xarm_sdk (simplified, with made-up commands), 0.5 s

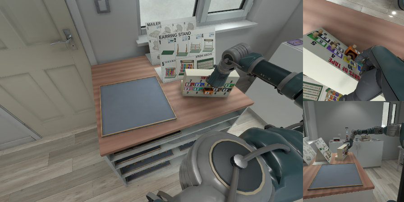R 216 -711 986, 54 -70 -48, -29 38 -88, 58, tips 15 -3 124, 15 97 125, 6 44 74, -10 40 66, -22 39 59. Base. Head -50 48. Camera 100 -67 1421, 43 -51 -74, -77 -64 0
arm.set_servo_cartesian([215.7, -711.4, 986.0, -118.5, 0.0, -142.4])
arm.set_gripper_position(516)
arm.move_thumb(15.0, -3.2, 124.3)
arm.move_index(14.7, 96.6, 125.4)
arm.move_middle(6.1, 43.5, 74.2)
arm.move_ring(-9.9, 40.4, 65.5)
arm.move_little(-21.6, 39.5, 59.3)
base.move(0.0, 0.0, 0.0)
head.move(-50.0, 47.7)

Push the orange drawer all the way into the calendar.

arm.set_servo_cartesian([211.4, -704.8, 981.9, -123.3, -0.1, -142.4])
arm.move_thumb(15.2, -3.5, 124.3)
arm.move_index(14.8, 96.8, 125.4)
arm.move_middle(6.1, 43.7, 73.9)
arm.move_ring(-10.0, 40.9, 65.0)
arm.move_little(-21.3, 39.5, 59.0)
base.move(0.1, -0.1, 0.0)
